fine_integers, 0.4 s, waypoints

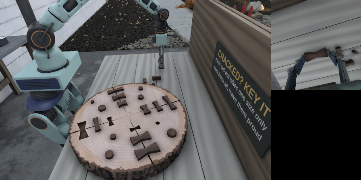R 571 262 69, 1 1 -100, -3 -100 -1, 89. Base. Camera 501 -721 574, -9 80 -59, 100 5 -8
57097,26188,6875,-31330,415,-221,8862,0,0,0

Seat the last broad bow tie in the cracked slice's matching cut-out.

49172,14850,10998,-31380,-875,-9,7891,-9,-1,0
